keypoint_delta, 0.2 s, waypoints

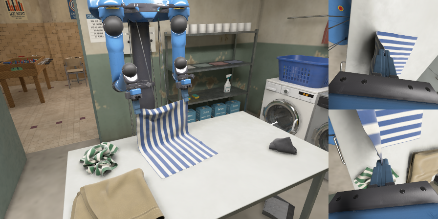R -157 408 939, 13 97 -23, 50 -26 -82, 2. L 119 408 1107, 13 97 -22, 51 -26 -82, 2. Base. Camera 1476, -1 39 92, 100 3 0

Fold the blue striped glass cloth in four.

R500501499503499497498502504 L501500498497501505501499498 B500500500
